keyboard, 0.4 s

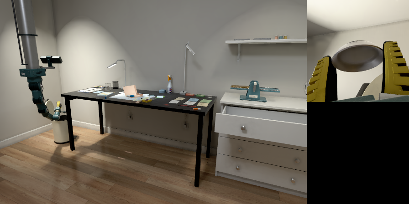R -1287 671 2566, -15 -55 82, -15 83 53, 76. Base. Camera 1219, 0 24 97, 100 0 0

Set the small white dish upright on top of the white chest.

> a1 k2 q14 j19 x10
